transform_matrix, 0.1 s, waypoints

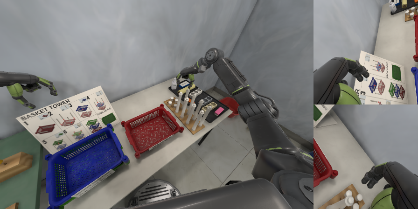R 606 -278 293, 0 0 -100, 68 73 0, 54, tips 15 12 124, 24 81 126, 6 81 125, -10 40 66, -21 39 60. L 477 382 403, -1 0 -100, -85 52 0, 65, tips 15 -7 124, 24 -86 125, 6 -87 125, -10 -40 66, -21 -39 60. Base. Head -10 47. Camera 102 -13 694, 67 -12 -73, -17 -98 0
right matrix: -0.730 0.684 -0.005 0.606 0.684 0.730 0.001 -0.278 0.004 -0.003 -1.000 0.293; gripper: 0.054; thumb: 0.015 0.012 0.124; index: 0.024 0.081 0.126; middle: 0.006 0.081 0.125; ring: -0.010 0.040 0.066; little: -0.021 0.039 0.060
left matrix: -0.522 -0.853 -0.005 0.477 -0.853 0.522 -0.002 0.382 0.004 0.003 -1.000 0.403; gripper: 0.065; thumb: 0.015 -0.007 0.124; index: 0.024 -0.086 0.125; middle: 0.006 -0.087 0.125; ring: -0.010 -0.040 0.066; little: -0.021 -0.039 0.060
base: 0.000 0.000 0.000
head: -0.175 0.820

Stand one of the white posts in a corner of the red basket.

right matrix: -0.755 0.656 0.000 0.617 0.656 0.755 -0.002 -0.269 -0.001 -0.001 -1.000 0.266; gripper: 0.044; thumb: 0.015 0.017 0.124; index: 0.024 0.078 0.125; middle: 0.006 0.079 0.125
left matrix: -0.522 -0.853 -0.005 0.477 -0.853 0.522 -0.003 0.382 0.005 0.003 -1.000 0.403; thumb: 0.015 -0.006 0.124
base: 0.000 -0.001 0.000
head: -0.176 0.817
